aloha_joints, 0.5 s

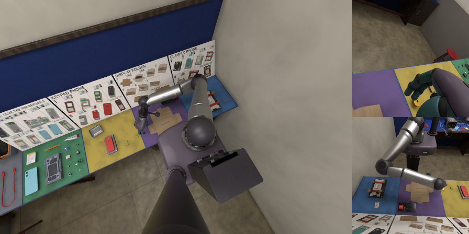R joints 30 111 70 105 100 -57 115, 297 252 82, -3 2 -100, -68 73 3, 39, tips 15 20 125, 24 73 125, 6 74 125, -10 40 66, -21 39 60. Torso joints 874. Base. Camera -6 132 931, 33 -14 -93, -39 -92 0
[0.524, 1.939, 1.218, 1.840, 1.739, -0.988, 2.002, 0.40, 0.015, 0.020, 0.125, 0.024, 0.073, 0.125, 0.006, 0.074, 0.125, -0.010, 0.040, 0.066, -0.021, 0.039, 0.060, 0.874, 0.000, 0.000, 0.000]

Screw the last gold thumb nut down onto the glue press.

[0.226, 1.995, 1.307, 1.612, 1.775, -1.015, 1.931, 0.41, 0.015, 0.019, 0.124, 0.024, 0.073, 0.125, 0.006, 0.073, 0.125, -0.010, 0.040, 0.066, -0.021, 0.039, 0.059, 0.874, 0.000, 0.000, 0.000]
